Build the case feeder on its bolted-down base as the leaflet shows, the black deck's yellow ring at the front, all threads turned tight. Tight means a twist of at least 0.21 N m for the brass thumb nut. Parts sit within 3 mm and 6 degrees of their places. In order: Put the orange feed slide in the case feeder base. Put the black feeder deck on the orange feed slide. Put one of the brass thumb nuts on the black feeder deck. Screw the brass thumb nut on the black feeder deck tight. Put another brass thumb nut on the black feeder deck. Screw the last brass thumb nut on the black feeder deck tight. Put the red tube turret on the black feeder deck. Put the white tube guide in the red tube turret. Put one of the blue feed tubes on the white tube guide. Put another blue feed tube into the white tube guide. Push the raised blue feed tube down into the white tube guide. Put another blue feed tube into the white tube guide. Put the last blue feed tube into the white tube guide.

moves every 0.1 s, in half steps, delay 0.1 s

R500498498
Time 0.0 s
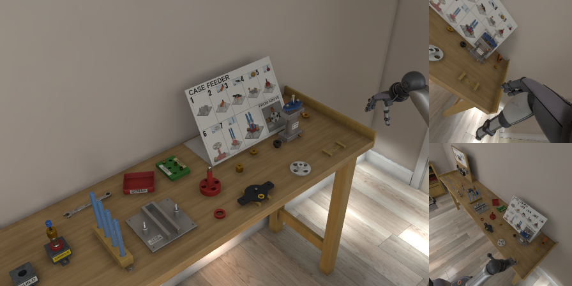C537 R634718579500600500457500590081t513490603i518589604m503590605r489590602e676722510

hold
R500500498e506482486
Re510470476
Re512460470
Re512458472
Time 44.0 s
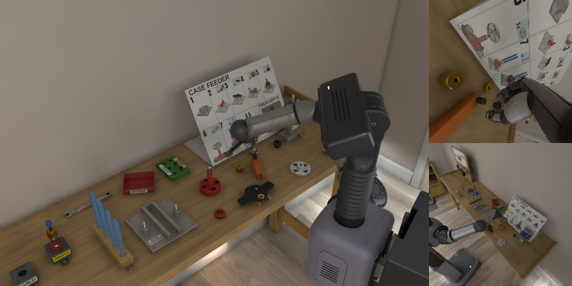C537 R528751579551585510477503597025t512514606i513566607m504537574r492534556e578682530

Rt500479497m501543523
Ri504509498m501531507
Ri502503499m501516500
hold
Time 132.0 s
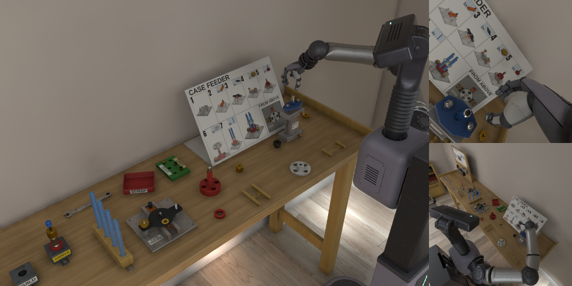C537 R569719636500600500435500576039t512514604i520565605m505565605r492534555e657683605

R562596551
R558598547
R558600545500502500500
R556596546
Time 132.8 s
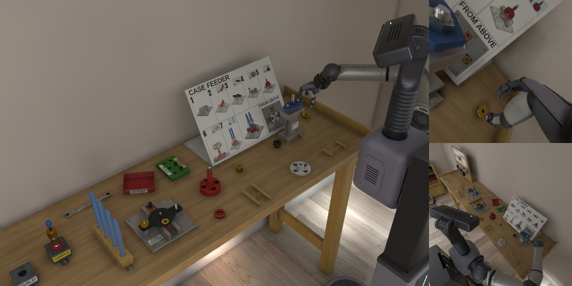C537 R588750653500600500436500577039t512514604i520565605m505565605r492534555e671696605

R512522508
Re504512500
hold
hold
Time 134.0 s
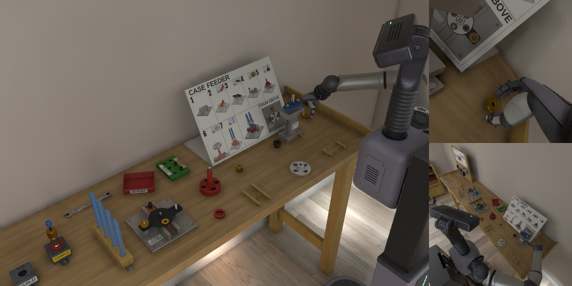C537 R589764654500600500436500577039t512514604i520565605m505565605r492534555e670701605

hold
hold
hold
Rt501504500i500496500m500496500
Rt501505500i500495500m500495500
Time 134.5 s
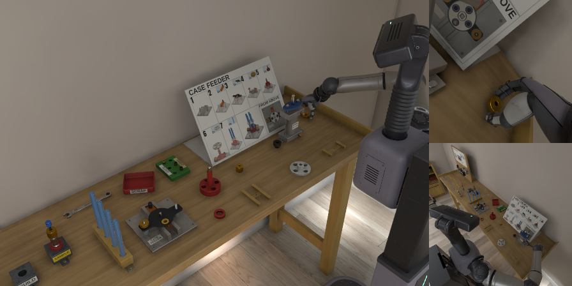C537 R589765654500600500437500577039t512514604i520565605m505565605r492534555e670702606

Ri500495500m500495500
Rt500504500i500495500m500495500
Rt500504500i500495500m500495500
Rt500504500i500495500m500495500
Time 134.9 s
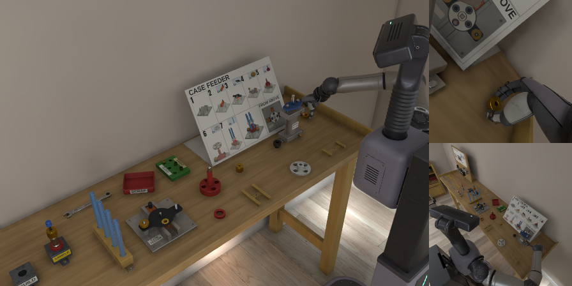C537 R589765654500600500436500577027t513519604i520558605m505559605r492534555e670702606

Rt500499500i500499500m500499500
Rt500505499i499498499m500498499
R500500498t501510498i499497499m500497498r500500498
Rt501513497i499495499m500495498
R500496498r500500497
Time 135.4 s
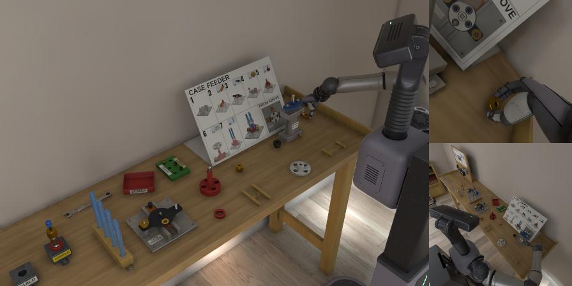C537 R589765654500600500436500577025t513520604i520557605m505557605r492534555e670702606

R500484498i499493498m500494498
R500470496r500500498
R504452482r500500498
R508440462
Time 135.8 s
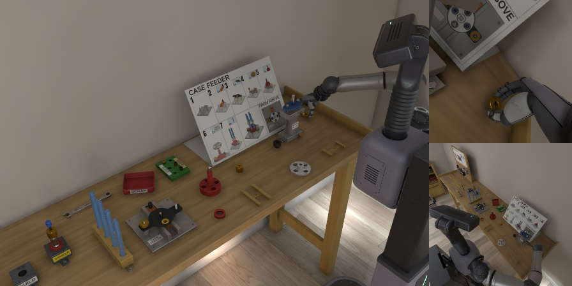C537 R589763654500600500436500577023t513521604i520556605m505557605r492534552e670701605

R515430438r500500498
R519422420
R523418408i500494499r500500498
R525416402
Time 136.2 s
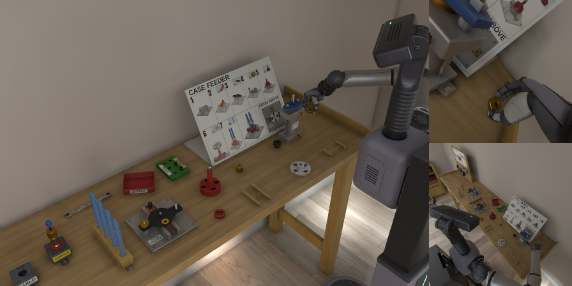C537 R591752646500600500437500577023t513520604i520556605m505557605r492534550e677698603

R525418402
R523420404r500501499
R521430416
R517440428
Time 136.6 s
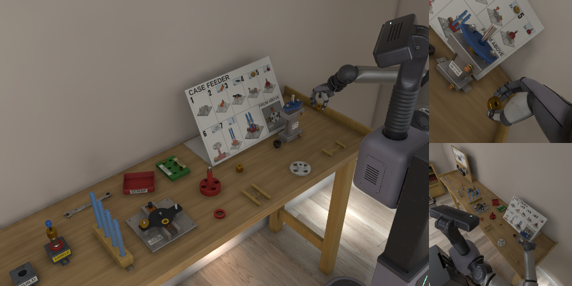C537 R596738629500600501437499577023t513521604i521556605m505557605r492534548e686697598

R514454446
R508468460r500501499
R504482476
hold
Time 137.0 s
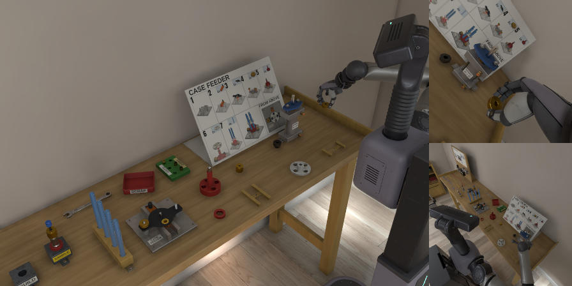C537 R599729619500600500436500577023t513521604i521556605m505557605r492535548e689696595

hold
hold
hold
B500504500
B499510500
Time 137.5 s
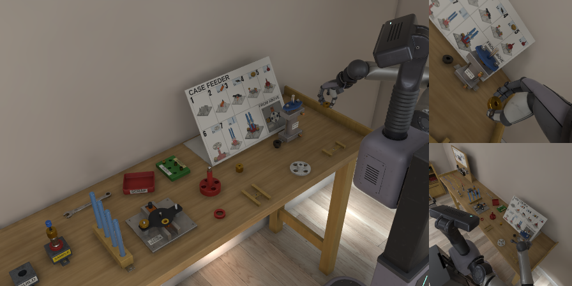C537 R599728618500600500436500577023t513521604i521556605m505557605r492536547e689696595

B499517500
B498524500
B498532500
B497538500
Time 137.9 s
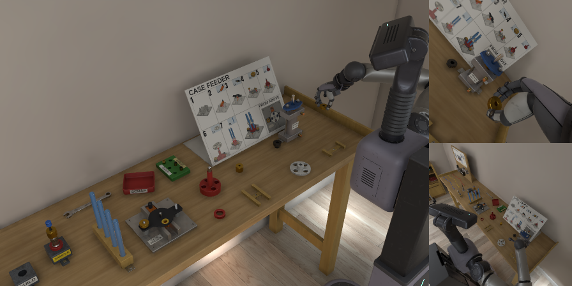C537 R595729613500600500436500577023t513521604i521556605m505557605r492536547e684696591

B497544500
B496549500
B496554500
B496559500
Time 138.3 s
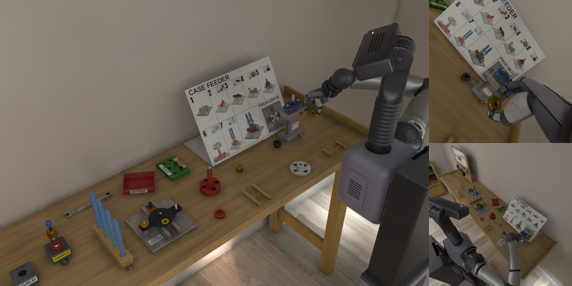C537 R581729601500600500436500577023t513521604i521556605m505557605r492536547e671696578

B496563500
B495566500
B494569501
B494571501
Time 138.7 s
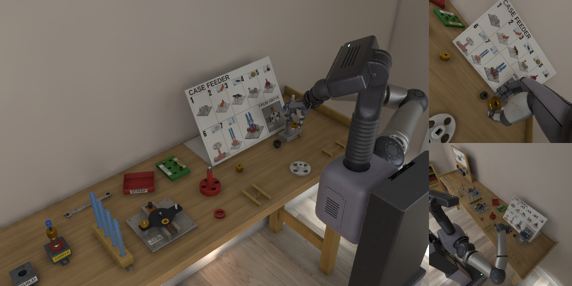C537 R561729583500600500436500577023t513521604i521556605m505557605r492536547e651696560

B495572500
B495573500
B495573500
B495572500
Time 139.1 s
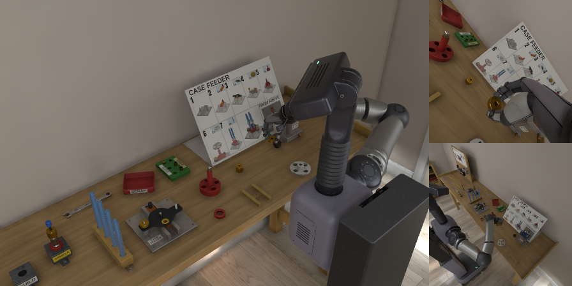C537 R539729561500600500436500577023t513521604i521556605m505557605r492536547e628696539

B495571500
R500498500 B495568500
B495565500
B495562500
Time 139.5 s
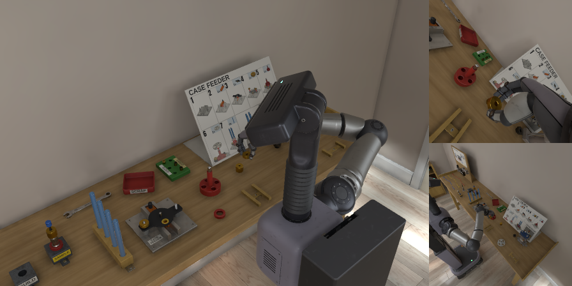C537 R516729540500600500436500577023t513521604i521556605m505557605r492536547e606696518

B496558500
B496553500
B497547500
B497542500
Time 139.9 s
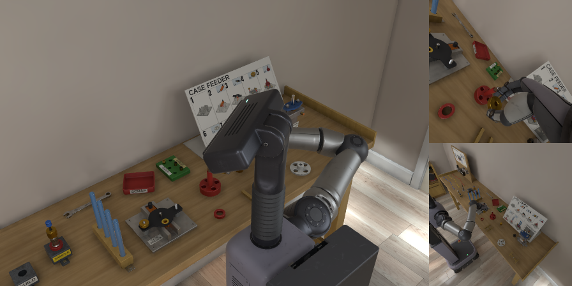C537 R498728523500600500436500577023t513521604i521556605m505557605r492536547e588696501

B497535500
B498529500
B499522500
B499516500
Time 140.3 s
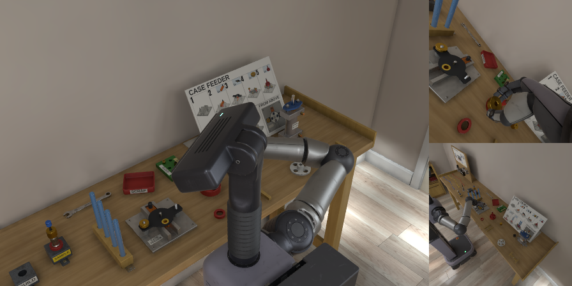C537 R486728512500600500436500577023t513521604i521556605m505557605r492536547e576696490

B499508500
hold
hold
Ri498494498m500495499
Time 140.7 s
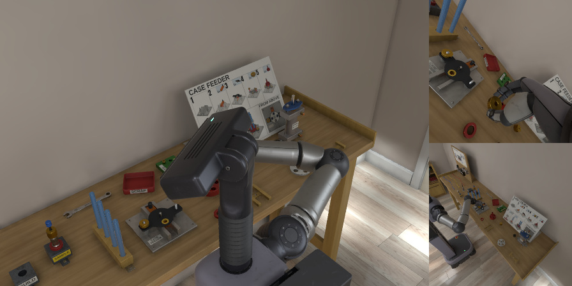C537 R483728509500600500436500577023t513521604i521556605m505557605r492536547e573696487

hold
hold
hold
hold
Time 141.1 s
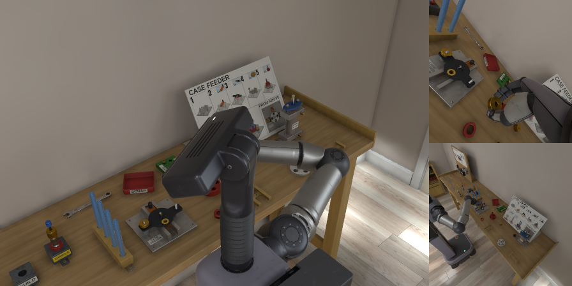C537 R483728510500600500436500577023t513521604i520556605m505557606r492536547e573696487

R486510500
R468522502
R446538504
R428548507
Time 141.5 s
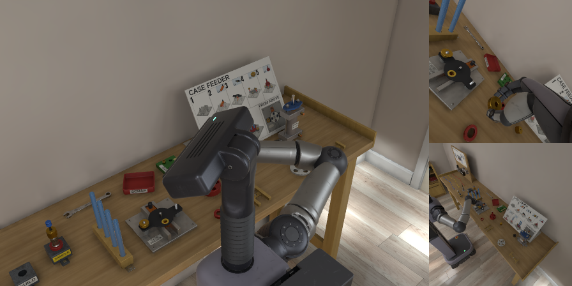C537 R480731510500600500436500577023t513521604i520556605m505557606r492536547e571695488

R420558507500502500500
R418560507
R428554507
R442546507
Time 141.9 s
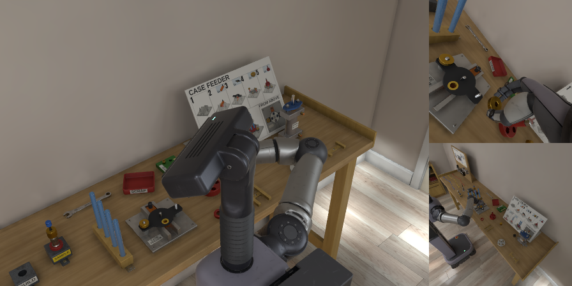C537 R467741511501600500437501578023t513521604i520556605m505557606r492536547e559692494

R460536502
R476530500
hold
hold
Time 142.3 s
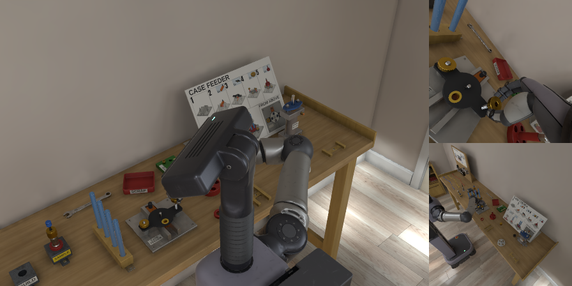C537 R460748512500600500437500578023t513521604i520556605m505557606r492536547e550691497

hold
R500498498
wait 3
R500500498
R500506498
R500510498
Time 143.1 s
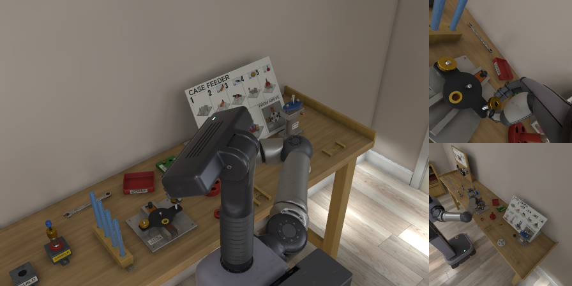C537 R460748512500600500437500578023t513521604i520556605m505557606r492536547e550692497

R500512498500502500500
R500512498
R500512496
R500512496
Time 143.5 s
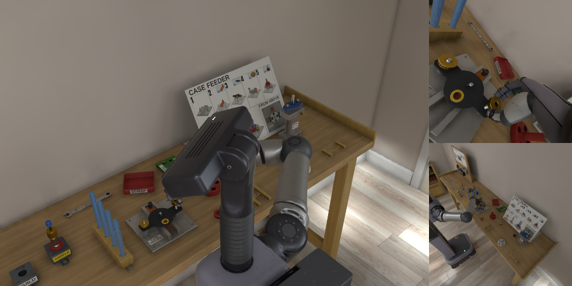C537 R460750512500600500438500578023t513521604i520556605m505557606r492536547e549692498

R500514498
R500514498
R498512500
R498508498
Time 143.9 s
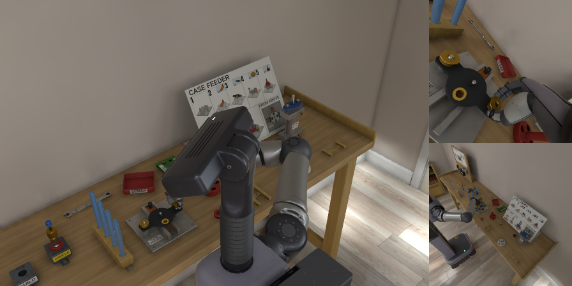C537 R460753512500600500438500578023t513521604i520556605m505557606r492536547e549693498

hold
R500502498
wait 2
Rt500506499i500497499m500498499
Rt500499500i500499500m500499500
Rt500498500i500501500m500501500
Rt500497500i500503500m500503500
R500502498t500497500i500504500m500504500
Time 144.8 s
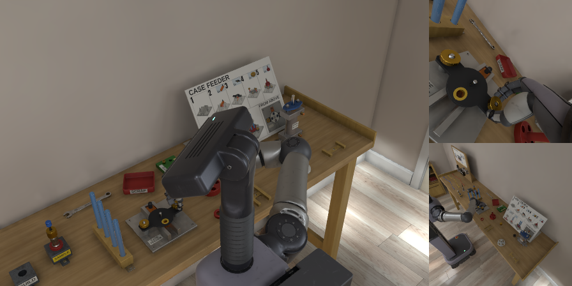C537 R460754512500600500438500578026t513519604i520557605m505557606r492536547e549693498

Rt500493500i500508500m500510500r500499502
Rt500492500i500510500m500510500r500499504
Rr500498506
Rr500499505
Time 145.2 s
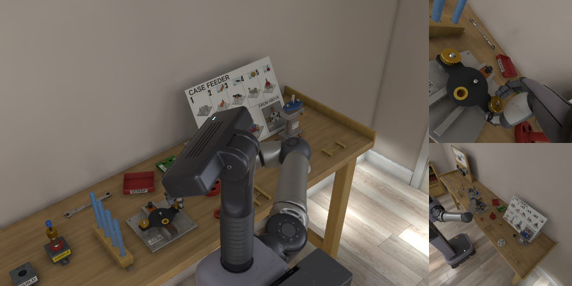C537 R460754512500600500438500578040t513513604i520565605m505566606r492535549e549694498

Rr500499504
Rr500500503
hold
R492500506e496506502
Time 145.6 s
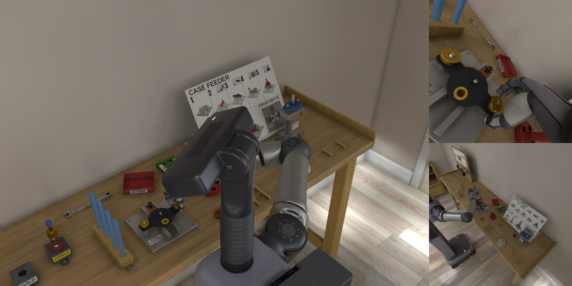C537 R460754512500600500438500578047t513509604i520569605m505569606r492534555e549694498

R480504522e482510506
R470504526e474508508
R468504518e470498506
R472500510e474496504
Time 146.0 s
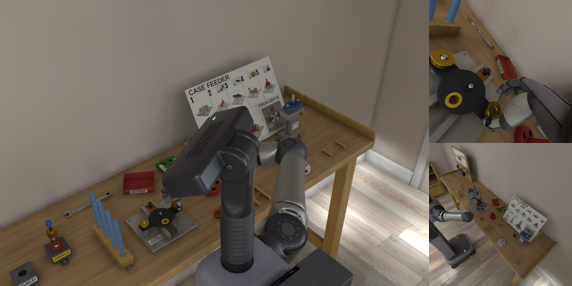C537 R457755515500600499438501578053t512503604i520569605m505569606r492534555e546695499

R472500512t502509501
R476500520t502512500
R484500526t500515500
R496500530t497517500
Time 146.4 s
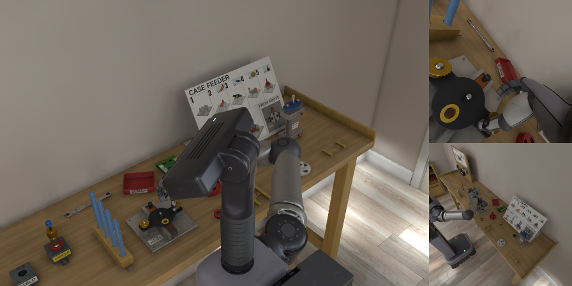C537 R453755516500600499438501578057t518500604i520569605m505569606r492534555e542694499

R510500528t494517500
R520502520
R528502508t490505499
R528502494t489498500
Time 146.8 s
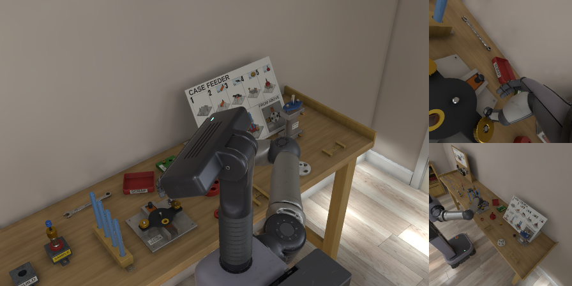C537 R453755521500600500438500579036t519520604i520569605m505569606r492534555e542694499

R524502482t489493500
R516502474t492487501
R506502468t496483501
R494502470t499480502
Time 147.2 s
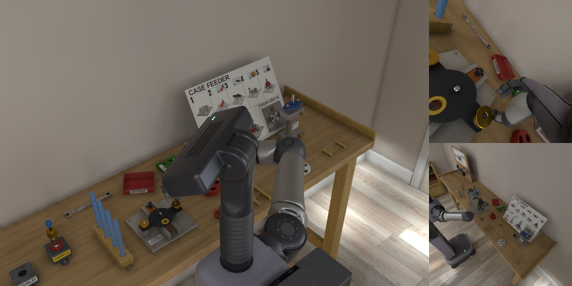C537 R457755520500600500438500579033t504524602i520569605m505569606r492534555e546694499

R482500474t503481502
R474500484t508485501
R472498498t512492501
R476498510t516500502
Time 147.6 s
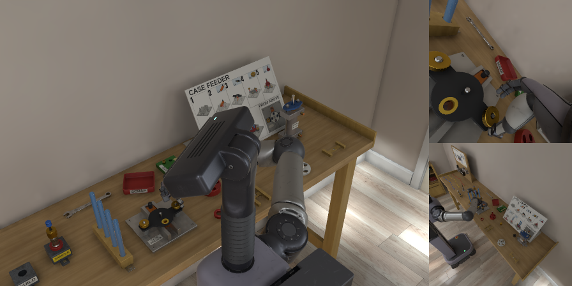C537 R455755516500600500438501578057t498500602i520569605m505569606r492534555e544694499

R480498520t518506502
R486498522t520511502
R492498524t521516502
R498500522t520520501
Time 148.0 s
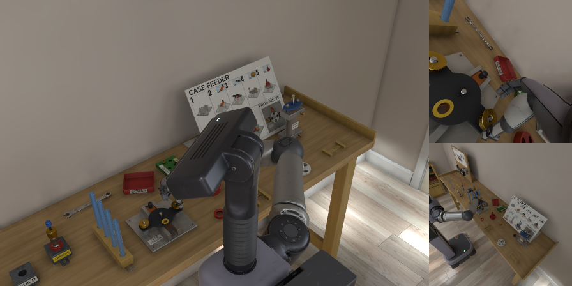C537 R456755518501600500437501578064t506493603i520569605m505569606r492534555e542694499

R502500514t518524500
R504500504t515528499
R502498494t512529498
R496498488t509529497e508508500
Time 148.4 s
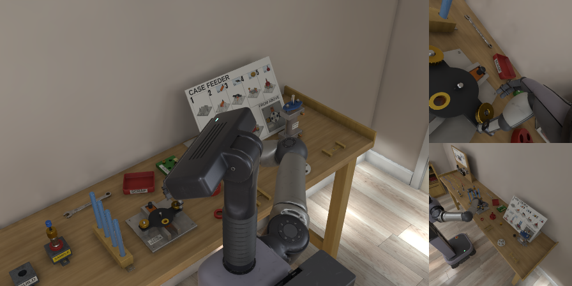C537 R458755519500600499437501578060t516497604i520569605m505569606r492534555e545694499

R488500484t508527496e500508502
R480500486t507526496e490500502
R470498490t508525496e480498504
R464498500t507524496e474496504
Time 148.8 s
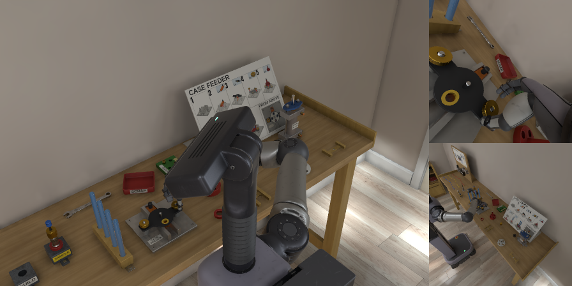C537 R458755516500600499437501578051t518505604i520569605m505569606r492534555e546695499

R468500514
R480500520t497513497
R492498520t493494502
R500496518t491484504
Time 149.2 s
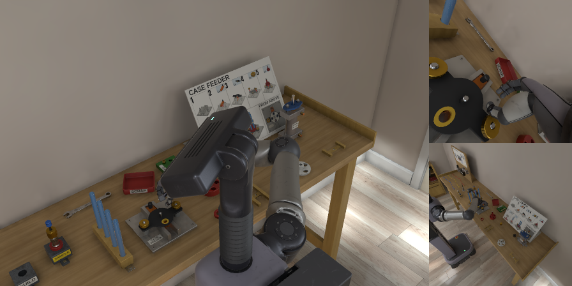C537 R453755518500600500438500578029t522528600i520569605m505569606r492534555e542694499

R508498516t492483504
R516498512t493487502
R526500504t492487501
R528500492t491486500
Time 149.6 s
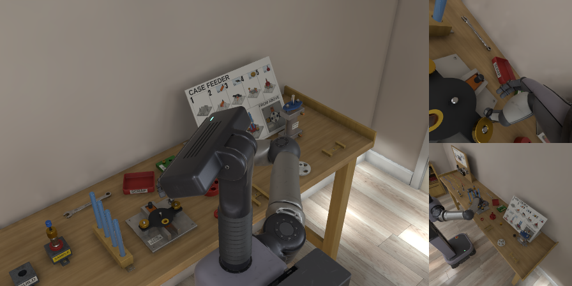C537 R453755521500600500438500578038t518519604i520569605m505569606r492534555e542694499

R526502478t491483500
R518502470t493479500
R506502464t498477500
R492500468t504481499
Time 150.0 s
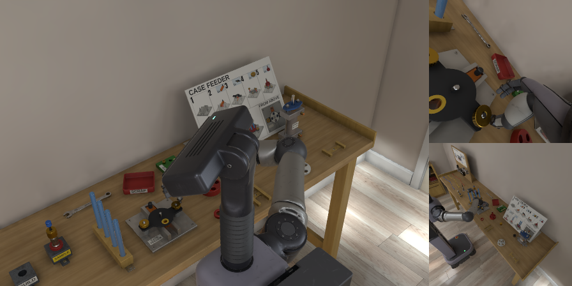C537 R458755519500600500438500578047t504510604i520569605m505569606r492534555e546694499

R480500478t508490499
R480500490t507498500
R486500496t506503501
Rt505507501
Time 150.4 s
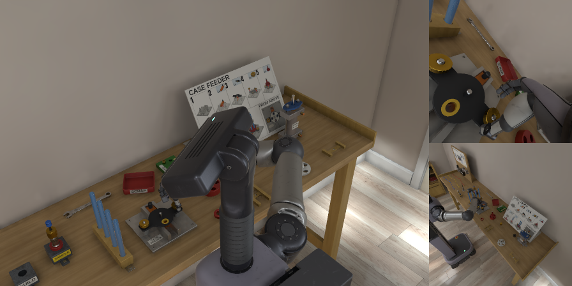C537 R455755516500600500438500578061t511496603i520569605m505569606r492534555e544694499

Rt503509501
Rt502510500
Rt500511500
Rt499512500
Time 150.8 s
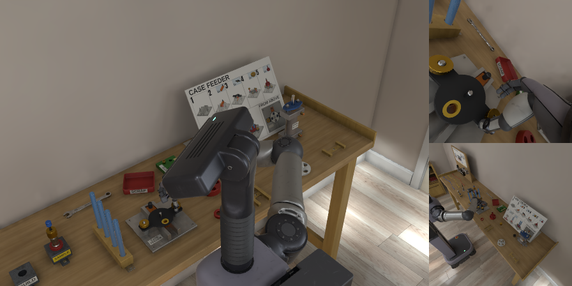C537 R455755515500600500438500578056t516501604i520569605m505569606r492534555e543694499

R492500508t498512500
R486500514t497513500
R486498522t496514500
R492498528t494515500
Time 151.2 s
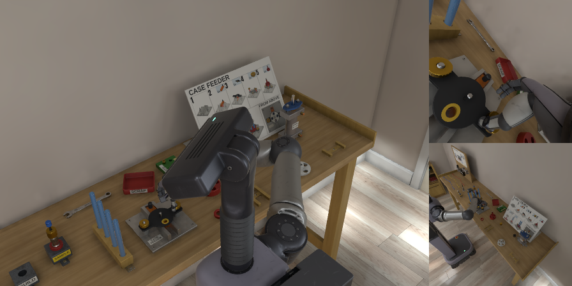C537 R453755516500600500438500578053t518503604i520569605m505569606r492534555e542694499

R504500530t492514499
R516500524t490509499
R524502514t489503499
R528502500t491497500
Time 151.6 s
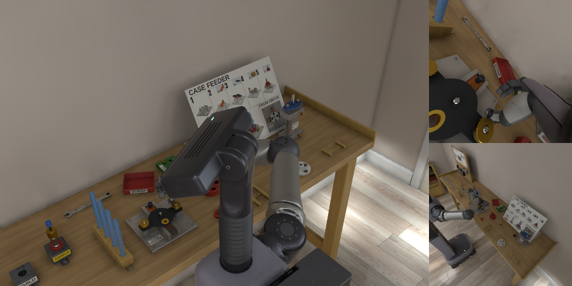C537 R453755521500600500438500579036t515520603i520569605m505569606r492534555e542693499

R524500488t494494500
R518500478t497491501
R508500472t500488501
R498500470t502486502e502504500
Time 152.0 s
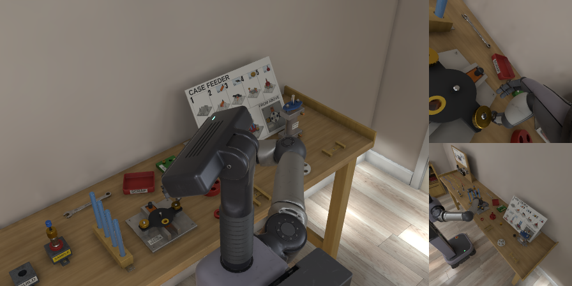C537 R457755520500600500438500578036t505521603i520569605m505569606r492534555e546694499

R486498474t504485501e490508504
R476498478t511486502e482502504
R472496490t514492501e476498504
R470496502t517499502
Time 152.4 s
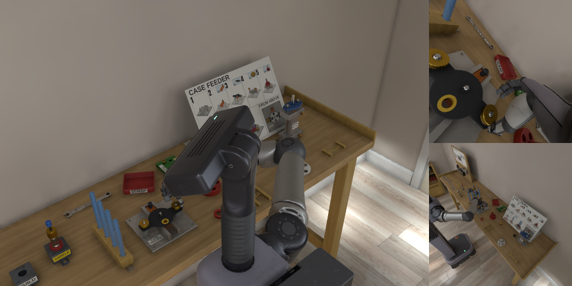C537 R456755517500600500438500578056t501501603i520569605m505569606r492534555e545695499

R476496516t517506502
R482498526t513511501
R496500530t505515500
R510498524t499516500
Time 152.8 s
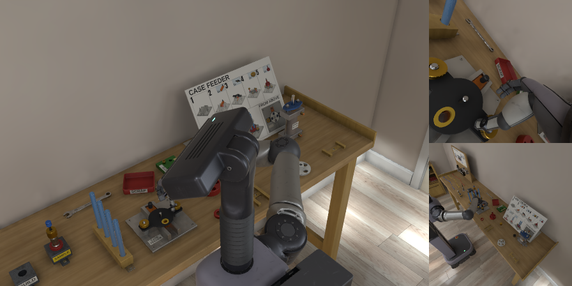C537 R452755518500600500438500578059t523498604i520569605m505569606r492534555e542694499

R522498514t495514500
R528500506t489510500
R528502494
R524502484t487497501
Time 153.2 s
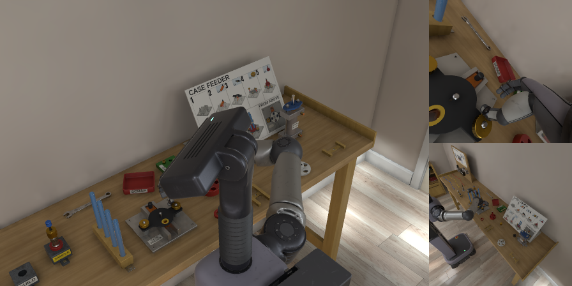C537 R455754520500600500438500579037t527520602i520569605m505569606r492534555e543694499

R516504476t486490502
R506504472t488482503
R494504472t489477503
R486504476t492471503
